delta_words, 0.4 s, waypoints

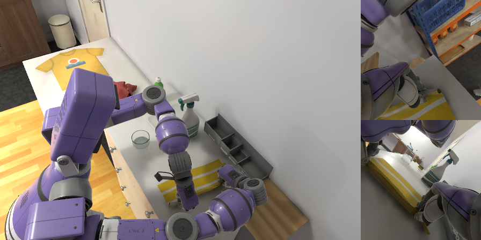R 198 974 553, -3 96 29, -55 -26 80, 0, tips 15 34 125, 24 49 125, 7 48 127, -10 42 59. L 30 975 448, -14 97 22, -52 -26 82, 0, tips 15 -29 123, 22 -42 123, 6 -43 123, -10 -43 56. Base. Camera 1955, 2 74 67, 100 -2 0

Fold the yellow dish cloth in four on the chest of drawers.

R right 6 down 11 near 11 tipaway 0t500508498i498496498m499495497r500500500 L right 7 down 12 near 10 tipright 1t501493498i499501500m499501499r500500500 B500500500
